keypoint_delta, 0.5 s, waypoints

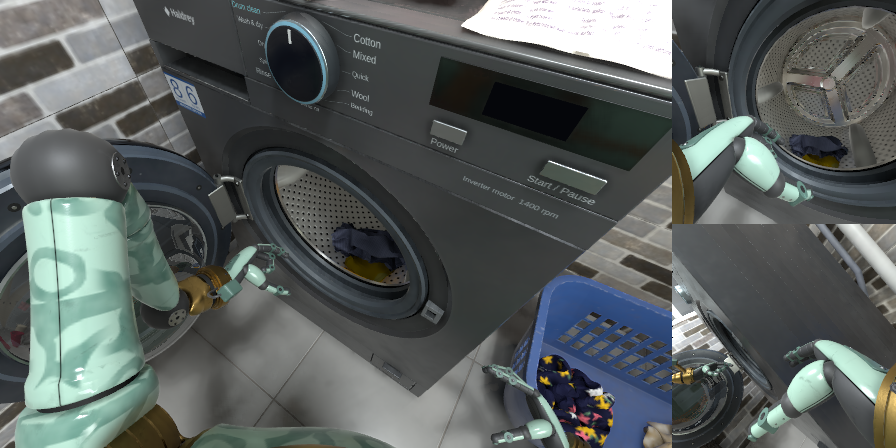R 261 586 88, -99 -4 15, 15 -13 98, 81, tips 13 -10 103, 18 89 104, 3 90 105. L -93 488 279, 75 65 9, 12 -1 -99, 42, tips 13 -2 104, 12 -77 105, 5 -37 63. Camera 939, 0 78 62, 100 0 0

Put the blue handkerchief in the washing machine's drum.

done
